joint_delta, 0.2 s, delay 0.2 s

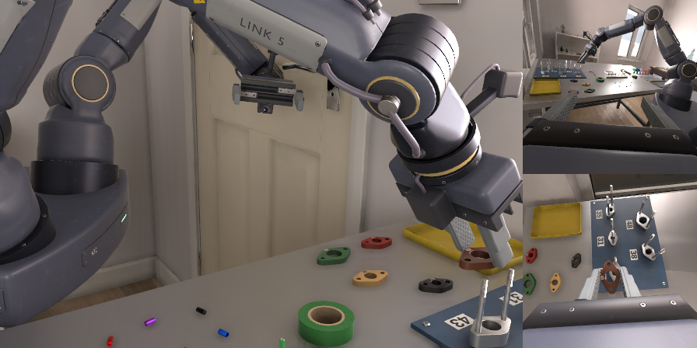R joints 5 42 -14 68 24 46 113, 670 -288 114, 46 33 -82, 58 -81 0, 34. L joints 41 33 9 100 50 90 48, 423 225 173, 9 -99 -7, -99 -10 11, 110. Torso joints 446. Camera 481 -809 344, -7 95 -29, 100 7 0

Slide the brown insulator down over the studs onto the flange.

R526510517481491506494490 L500499500500500501501500 T499
